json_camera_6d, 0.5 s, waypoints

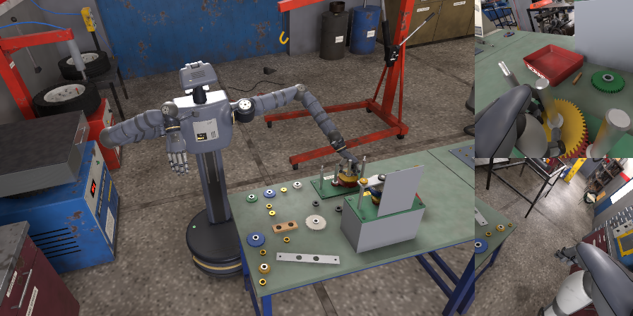R -220 21 1376, 9 80 60, 21 57 -79, 96, tips 15 -12 123, 21 106 124, 4 106 125, -13 107 122, -28 104 102. L 583 94 1747, -9 97 22, -92 -16 37, 12, tips 17 -28 108, 17 -65 109, 6 -45 62, -10 -43 56, -22 -41 51. Base. Camera 1230, -9 -80 -60
{"right": {"position": [-0.220, 0.021, 1.376], "rotation": [0.974, -0.196, 0.113, 0.207, 0.574, -0.792], "gripper": 0.096, "thumb": [0.015, -0.012, 0.123], "index": [0.021, 0.106, 0.124], "middle": [0.004, 0.106, 0.125], "ring": [-0.013, 0.107, 0.122], "little": [-0.028, 0.104, 0.102]}, "left": {"position": [0.583, 0.094, 1.747], "rotation": [-0.394, 0.170, -0.903, -0.915, -0.163, 0.368], "gripper": 0.012, "thumb": [0.017, -0.028, 0.108], "index": [0.017, -0.065, 0.109], "middle": [0.006, -0.045, 0.062], "ring": [-0.010, -0.043, 0.056], "little": [-0.022, -0.041, 0.051]}, "base": [0.000, 0.000, 0.000]}

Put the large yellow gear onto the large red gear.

{"right": {"position": [-0.222, 0.021, 1.377], "rotation": [0.974, -0.197, 0.112, 0.207, 0.574, -0.793], "gripper": 0.096, "thumb": [0.015, -0.012, 0.123], "index": [0.021, 0.106, 0.124], "middle": [0.004, 0.106, 0.125], "ring": [-0.013, 0.107, 0.122], "little": [-0.028, 0.104, 0.102]}, "left": {"position": [0.583, 0.103, 1.753], "rotation": [-0.394, 0.171, -0.903, -0.916, -0.161, 0.368], "gripper": 0.000, "thumb": [0.019, -0.041, 0.101], "index": [0.020, -0.052, 0.102], "middle": [0.006, -0.045, 0.062], "ring": [-0.010, -0.043, 0.056], "little": [-0.021, -0.041, 0.050]}, "base": [0.000, 0.000, 0.000]}
